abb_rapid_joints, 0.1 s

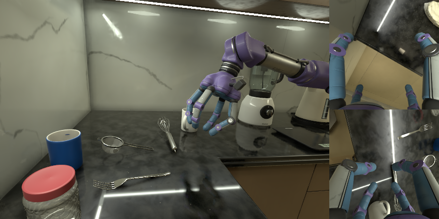R joints 1 48 108 84 -96 80, 562 -416 895, 36 19 -91, 76 -62 18, 64, tips 0 -42 179, 42 0 179, 0 42 179, -42 0 179. L joints 55 0 61 111 158 -159, 736 258 1012, 0 0 -100, 0 -100 0, 195, tips 0 110 179, 110 0 179, 0 -110 179, -110 0 179. Camera 654 102 1083, 7 -96 -27, -100 -8 5
T_ROB_R: MoveAbsJ [1.3,48.0,108.2,84.2,-95.5,80.1], vmax, fine, tool0;
T_ROB_R: g_MoveTo 63.8;
T_ROB_R: Set_thumb [0.0,-41.7,178.7];
T_ROB_R: Set_index [41.7,0.0,178.9];
T_ROB_R: Set_middle [0.0,41.7,178.9];
T_ROB_R: Set_ring [-41.7,0.0,178.9];
T_ROB_L: MoveAbsJ [55.3,0.0,61.1,111.1,158.0,-158.8], vmax, fine, tool0;
T_ROB_L: g_MoveTo 195.4;
T_ROB_L: Set_thumb [0.0,109.8,178.8];
T_ROB_L: Set_index [109.9,0.0,178.8];
T_ROB_L: Set_middle [0.0,-109.9,178.8];
T_ROB_L: Set_ring [-109.9,0.0,178.8];

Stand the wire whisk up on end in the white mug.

T_ROB_R: MoveAbsJ [12.0,36.9,101.2,78.9,-114.6,81.5], vmax, fine, tool0;
T_ROB_R: g_MoveTo 64.3;
T_ROB_R: Set_thumb [0.0,-42.2,179.0];
T_ROB_R: Set_index [42.2,0.0,179.3];
T_ROB_R: Set_middle [0.0,42.2,179.3];
T_ROB_R: Set_ring [-42.2,0.0,179.3];
T_ROB_L: MoveAbsJ [55.3,0.0,61.0,111.3,157.9,-158.7], vmax, fine, tool0;
